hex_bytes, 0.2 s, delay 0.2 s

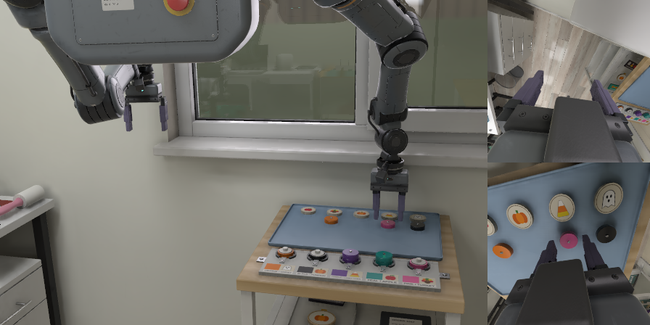R 366 549 1409, 0 100 0, 96 0 -29, 52. L -293 322 1592, 0 100 0, 99 0 -13, 94. Base. Camera 586, -1 27 96, 100 4 0

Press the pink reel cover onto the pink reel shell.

7FD7FE874800800800B3D800800800800800800000800800800
